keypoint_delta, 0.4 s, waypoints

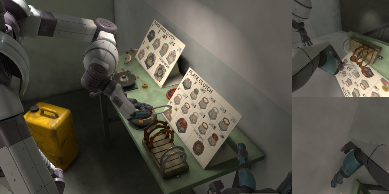R 314 594 505, 44 -11 89, 88 24 -40, 119, tips 21 -14 152, 30 130 154, 6 130 155. L 10 761 911, 81 45 38, -29 -26 92, 0, tips 21 -50 152, 26 -64 154, 9 -55 79. Camera 1827, 0 61 80, 100 0 0

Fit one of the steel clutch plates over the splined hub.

R500501500500500500500500500t500500500 L478526545501484511497495515t505468485i506531484m500500500
